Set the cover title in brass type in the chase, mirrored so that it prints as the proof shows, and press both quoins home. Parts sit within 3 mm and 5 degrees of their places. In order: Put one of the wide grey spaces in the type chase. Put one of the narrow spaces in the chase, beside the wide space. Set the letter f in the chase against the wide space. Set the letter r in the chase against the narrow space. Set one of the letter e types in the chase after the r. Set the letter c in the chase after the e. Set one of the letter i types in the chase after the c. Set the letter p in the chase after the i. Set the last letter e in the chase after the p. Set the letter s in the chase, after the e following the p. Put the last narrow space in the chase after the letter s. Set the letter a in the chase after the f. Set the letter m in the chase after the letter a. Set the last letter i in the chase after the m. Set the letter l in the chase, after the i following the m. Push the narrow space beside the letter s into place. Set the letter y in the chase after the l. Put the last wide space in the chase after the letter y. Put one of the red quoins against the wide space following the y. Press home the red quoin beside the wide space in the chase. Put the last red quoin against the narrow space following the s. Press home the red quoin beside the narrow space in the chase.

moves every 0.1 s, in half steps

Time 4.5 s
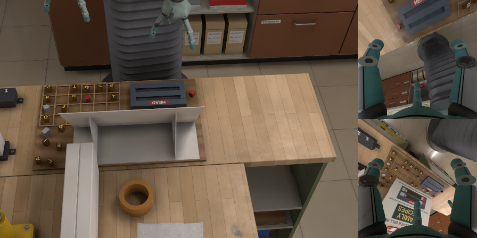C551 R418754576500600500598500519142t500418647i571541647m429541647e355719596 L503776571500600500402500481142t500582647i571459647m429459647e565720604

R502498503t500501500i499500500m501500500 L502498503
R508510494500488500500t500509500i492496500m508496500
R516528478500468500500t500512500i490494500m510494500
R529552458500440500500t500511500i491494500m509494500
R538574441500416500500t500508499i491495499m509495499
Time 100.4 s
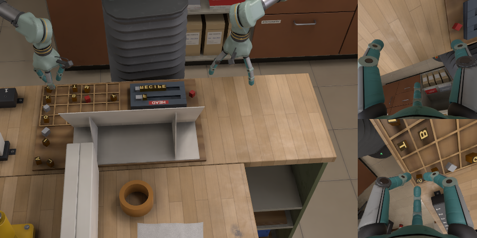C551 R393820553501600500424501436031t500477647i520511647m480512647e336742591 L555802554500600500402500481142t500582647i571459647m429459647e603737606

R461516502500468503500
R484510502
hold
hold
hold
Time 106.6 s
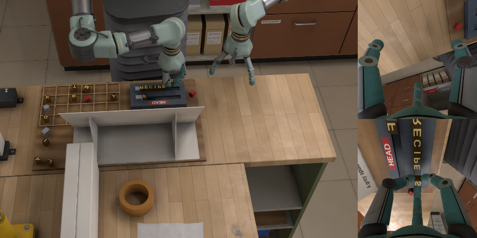C551 R499819554500600500542500591016t500485647i515509647m486508646e430761540 L555802554500600500402500481142t500582647i571459647m429459647e603737606

R494498502
hold
hold
hold
R497506500498500501500
R497514500
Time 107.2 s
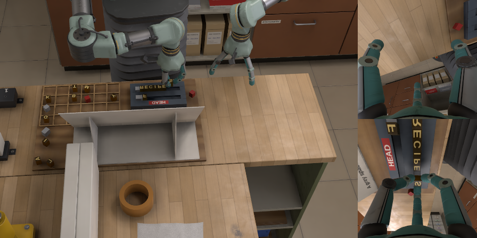C551 R499819554500600500542500591016t500485647i515509647m486508646e430761540 L555802554500600500402500481142t500582647i571459647m429459647e603737606

R497520500500500503500
R498520501
R498518501
R498514501
R498512501
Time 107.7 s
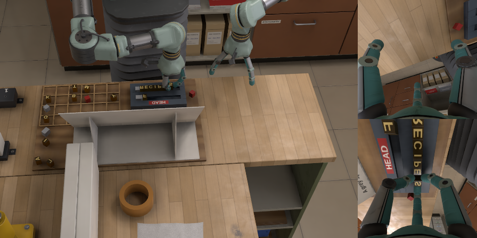C551 R499824554498600500542501591016t500485647i515509647m486508646e431764541 L555802554500600500402500481142t500582647i571459647m429459647e603737606

R497512502
R497508502
hold
hold
R497498502t500503499i496496498m503499499
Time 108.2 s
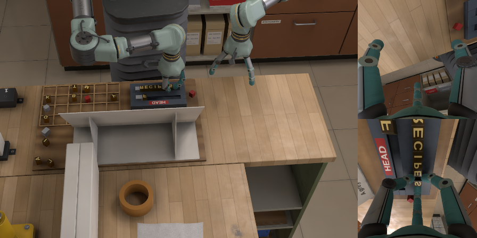C551 R499825554498600500542501591016t500485647i515509647m486508646e431765541 L555802554500600500402500481142t500582647i571459647m429459647e603737606

R496498501t500501500i499499500m501500500
R494498502t500499500i501500500m499500500
Rt500498500i502501500m498501500
R488498501t500497500i503502500m497502500
R483498500499500498500t500496500i504502500m496502500
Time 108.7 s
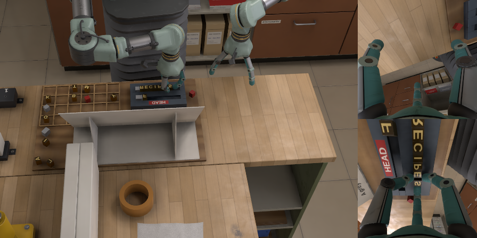C551 R498825554499600500542501591022t500482647i517511647m483510647e430765541 L555802554500600500402500481142t500582647i571459647m429459647e603737606

R478498501500500497500t500492500i506503500m496502500
R478496501t500493499i504502499
R484496502t500497499i503501499
Ri500499500
Rt500501500
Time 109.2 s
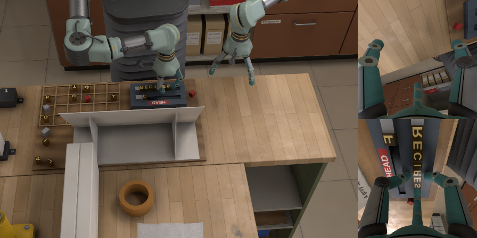C551 R495825554500600500542500591033t500476647i521512646m479512647e426765540 L555802554500600500402500481142t500582647i571459647m429459647e603737606

R497498502t500501500m502500499
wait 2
R504498502m502499499
R510494503
R512486503
R507476502
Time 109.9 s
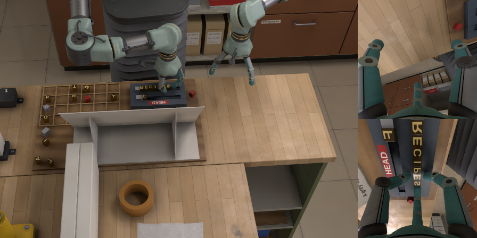C551 R496825554500600500542500591030t500477647i520512647m481511646e427765540 L555802554500600500402500481142t500582647i571459647m429459647e603737606

R489466498500492500500m500500501
R468462494500480500500
R431468485499460498500
R400482480500440500500
R375492474500426500500
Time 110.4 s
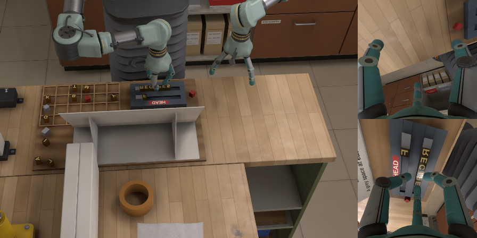C551 R485819551500600500519500598030t500477647i520512647m480511647e419758539 L555802554500600500402500481142t500582647i571459647m429459647e603737605

R366498476500420500500
R365498474500418500500
R365500474500418500500
R367500473501418502500
R367500473501418502500
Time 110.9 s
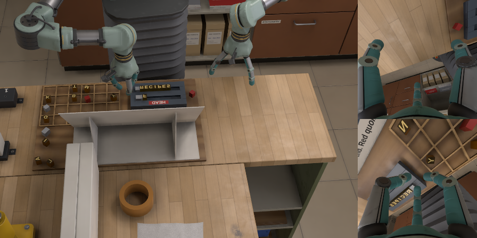C551 R457819545500600500461500592030t500477647i520512647m480511647e390751543 L555802554500600500402500481142t500582647i571459647m429459647e603737606

R367498473500418500500
R367498473500418500500
R367500473500418500500
R367500473500418500500
R367500473500418500500
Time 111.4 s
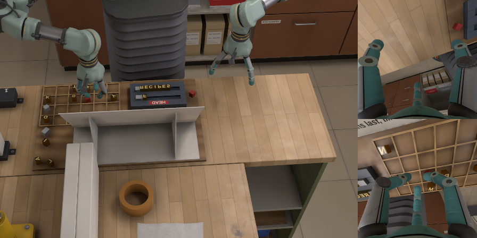C551 R432820540500600500419500559030t500477647i520512647m480511647e365746556 L555802554500600500402500481142t500582647i571459647m429459647e603737606

R367498473500418500500
R367498473498418501500
R367498473498418501500
R368500475498418501500
R376502476501422502500
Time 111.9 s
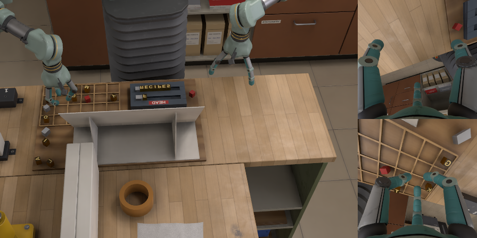C551 R401820533501600500400501498030t500477647i520512647m480511647e347744573 L555802554500600500402500481142t500582647i571459647m429459647e603737606

R401512482501438502500
R432520486498456501500
R464518495498476501500
R484510499498488501500
hold
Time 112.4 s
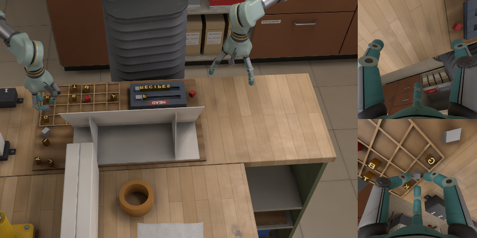C551 R390823531500600500404500473030t500477647i520512647m480511647e342745580 L554802554500600500402500481142t500582647i571459647m429459647e603737606

R501496502
hold
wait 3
R504496502
hold
hold
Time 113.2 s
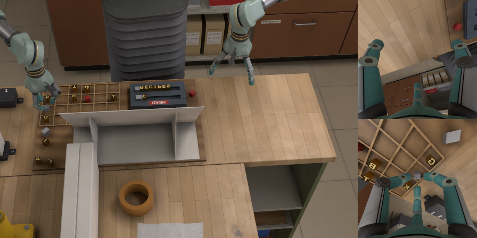C551 R390823531500600500404500473030t500477647i520512647m480511647e342745580 L555802554500600500402500481142t500582647i571459647m429459647e603737606

hold
hold
R502510503500498500500
R502524503500494500500
R502532503
R500530503
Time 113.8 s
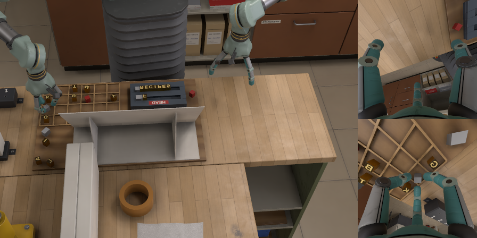C551 R390827531500600500404500471030t500477647i520512647m480511647e343746579 L555802554500600500402500481142t500582647i571459647m429459647e603737606

R500520503
hold
hold
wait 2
Rt500505500i495497500m505497500
hold
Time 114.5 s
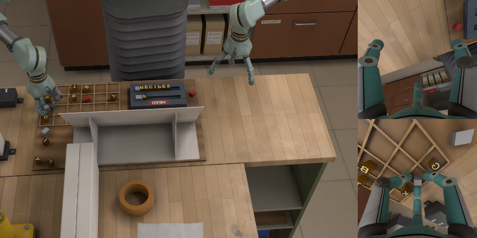C551 R390829531500600500404500470028t500478647i519511647m481511647e343747579 L555802554500600500402500481142t500582647i571459647m429459647e603737606

Rt500505500i495497499m505497499
Rt500505500i495497499m506497499
Rt500505500i495497500m505497500
Rt500501499i498499499m502499499
Rt500504497i494497496m506497496
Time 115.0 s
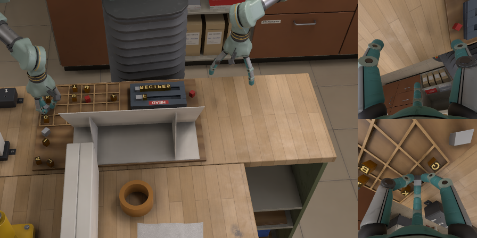C551 R390829531500600500404500470017t500483647i515508648m486508648e343747579 L555802554500600500402500481142t500582647i571459647m429459647e603737606

Ri494497496
R501486502t500504498i495497497m505497497
R501462502
R515440504500508500500e503472498
R538432511500522500500
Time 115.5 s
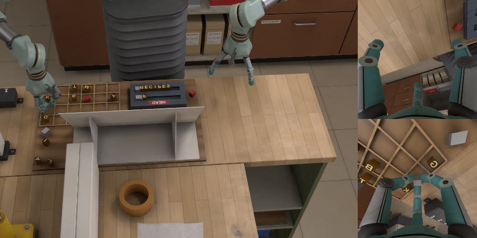C551 R391825531500600500404500471017t500483646i515508646m487508646e343746579 L555802554500600500402500481142t500582647i571459647m429459647e603737606

R572442518500542500500
R604464524500560500500
R625484529500572500500
R633496530501578502500
R636498530500580500500
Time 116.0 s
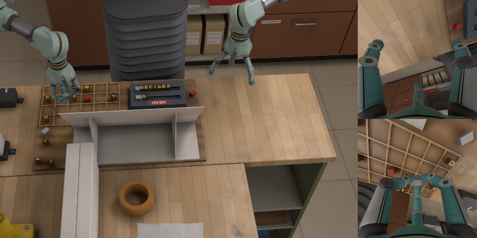C551 R411818535500600500401500512016t500483646i514508646m487508646e351743569 L555802554500600500402500481142t500582647i571459647m429459647e603737605

R636496530500580500500
R635496533500582497500
R635496533500582497500
R635498533500582497500
R634498531500580500500
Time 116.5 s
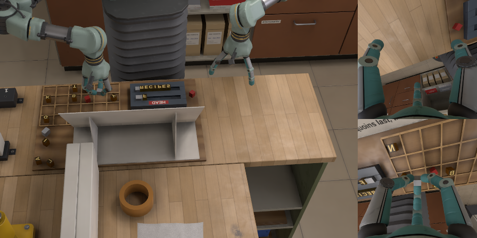C551 R437817540500600500420500560016t500483646i514508646m487508646e371746552 L555802554500600500402500481142t500582647i571459647m429459647e603737606

R634498531500580500500e624522439
R634498531500580500500
R634498531499580498500
R634496531499580498500
R633496530499580498500
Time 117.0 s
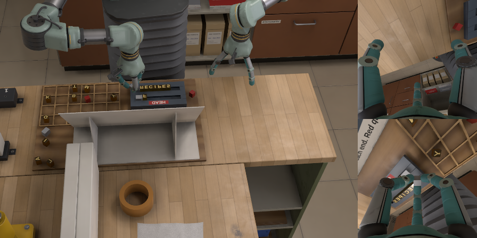C551 R468817547500600500471500596016t500483646i514508646m487508646e399751541 L555802554500600500402500481142t500582647i571459647m429459647e603737606

R633496530499580498500
R631498531499580498500
R629498531502580499500
R615502529502570499500
R588508521499554498500
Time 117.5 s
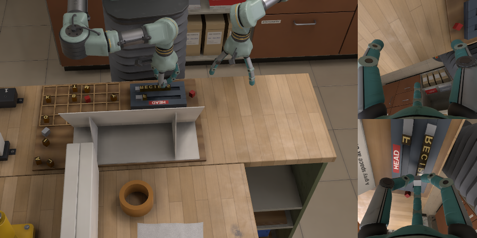C551 R496817553500600500528500596016t500483646i514508646m487508646e427758539 L555802554500600500402500481142t500582647i571459647m429459647e603737606

R556512515499536498500
hold
hold
hold
hold
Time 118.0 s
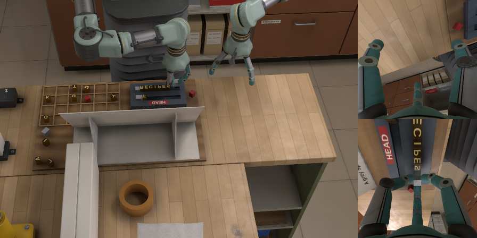C551 R503819554500600500543500590016t500483646i514508646m487508646e434760541 L555802554500600500402500481142t500582647i571459647m429459647e603737605

hold
hold
hold
R496498501
R494498502
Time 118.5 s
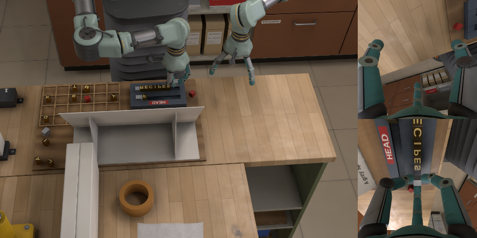C551 R503819554500600500543500591016t500483646i514508646m487508646e434760541 L555802554500600500402500481142t500582647i571459647m429459647e603737606

hold
hold
hold
R498508501501502502500
R498516501
R497522502
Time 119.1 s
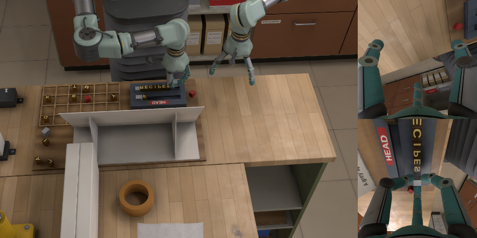C551 R503821554500600501543500590016t500483646i514508646m487508646e434761541 L555802554500600500402500481142t500582647i571459647m429459647e603737606

R497520502
R497518502
R497514502
R497512502
R498510501
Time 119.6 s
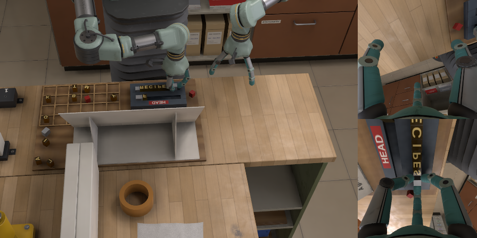C551 R503825555500600501543500590016t500483646i514508646m487508646e434764541 L555802554500600500402500481142t500582647i571459647m429459647e603737606

hold
hold
hold
R497498502t500503499i497497498m503498498
R496498501t500501500i499499500m501499500
R494498502t500499500i501500500m499500500
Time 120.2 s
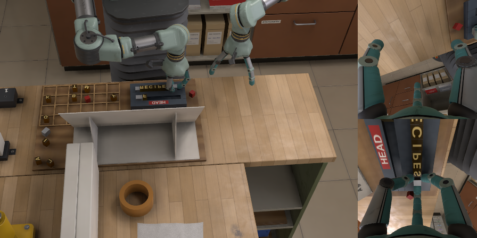C551 R503826554500600501543500590017t500483646i515508646m486508646e434765541 L555802554500600500402500481142t500582647i571459647m429459647e603737606

R493498500t500498500i502501500m498501500
R486498501t500496500i503502500m497502500
R480498500t500496500i503502500m497502500
R477496500t500496500i503502500
R477496500499498498500i502501500
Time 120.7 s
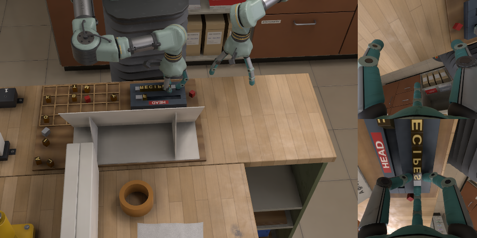C551 R500826554500600501543500590026t500479646i518510646m483510646e431765541 L555802554500600500402500481142t500582647i571459647m429459647e603737606

R483496500
Rt500501500
Rt500501500m502499499
Rm504498498
hold
Rm505497498
R501496502
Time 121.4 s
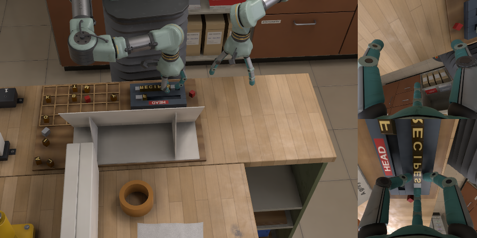C551 R498825554500600500542500591029t500478646i519511646m479512647e429764540 L555802554500600500402500481142t500582647i571459647m429459647e603737606

R507496502m506497498
R510490503m507496497
R510482503
R496470501500506500500
R472462499500518500500
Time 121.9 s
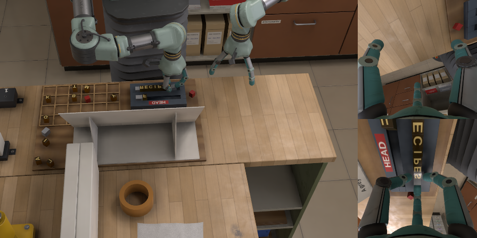C551 R500824554500600500543500591025t500478646i519511646m484509645e431763540 L555802554500600500402500481142t500582647i571459647m429459647e603737605

R436462495500528497500m497501501
R402472489501530494500t500499500m495503502
R375480484501528494500
R361488482502526493500
R358490482502526493500t500499501
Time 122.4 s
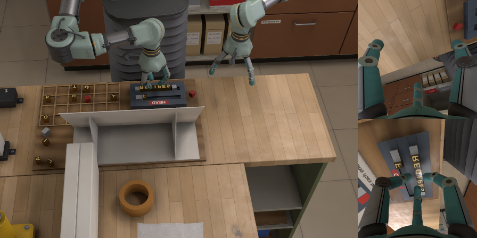C551 R481818551503600500560498580028t500478646i519511646m481511646e410762540 L555802554500600500402500481142t500582647i571459647m429459647e603737605

R358492482502526493500
R357492480502524493500
R357492480502524493500
R358492477502524493500
R359492476502526493500
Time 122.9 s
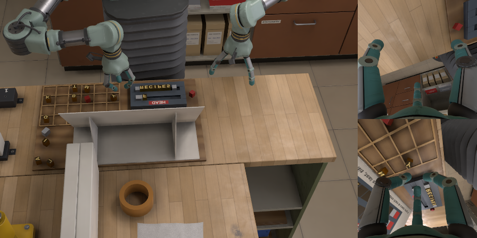C551 R451817547509600501573493568029t500477647i519511646m481511646e376763550 L555802554500600500402500481142t500582647i571459647m429459647e603737606

R361492469502526493500
R366494459504528495500e385480587
R372494444503530498500
R380496431503532500500
R388500419502534503500
